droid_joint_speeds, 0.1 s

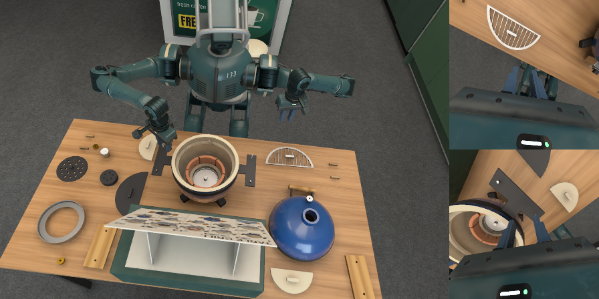R joints 114 37 -91 95 -69 101 -85, 450 -157 992, -1 0 -100, -58 -82 0, 36. L joints 119 80 -77 133 -56 114 -104, 257 303 1001, 1 -1 -100, 25 -97 1, 24. Torso joints 258. Base. Camera 1034 78 1879, -56 -1 -83, -10 99 5

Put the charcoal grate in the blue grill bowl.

[0.07, 0.58, -0.28, 0.10, -0.11, -0.08, -0.31, 0.67, 0.00, 0.00, 0.00, 0.00, 0.01, 0.00, 0.00, 0.78, -0.002, 0.000, 0.000, 0.00]
